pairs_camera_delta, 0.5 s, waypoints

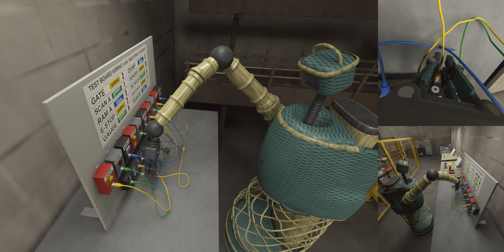R -194 236 928, -13 96 24, -11 23 -97, 12. Base. Camera 831, 2 -81 -58

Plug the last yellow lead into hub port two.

position x=-22 y=-3 z=-6 rotation rx=-0.1 ry=+0.0 rz=+0.1 grip=-6 | base forward=+0 left=+0 turn_left=+0.0
